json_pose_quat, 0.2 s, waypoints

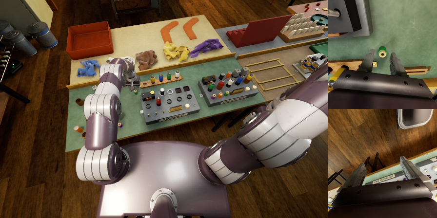R 263 -455 238, 1 -1 -100, 0 100 -1, 94. L 591 206 56, 0 1 -100, -1 100 1, 44. Base. Head 0 62. Camera 7 -1 862, 47 0 -88, 0 -100 0
{"right": {"position": [0.263, -0.455, 0.238], "rotation": [0.003, 0.002, 1.000, -0.005], "gripper": 0.094}, "left": {"position": [0.591, 0.206, 0.056], "rotation": [0.000, -0.005, 1.000, 0.003], "gripper": 0.044}, "base": [0.000, 0.000, 0.000], "head": [0.000, 1.084]}

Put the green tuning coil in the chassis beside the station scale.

{"right": {"rotation": [0.004, 0.002, 1.000, -0.005]}, "left": {"position": [0.591, 0.207, 0.034], "rotation": [0.001, -0.005, 1.000, 0.003]}, "head": [-0.002, 1.084]}
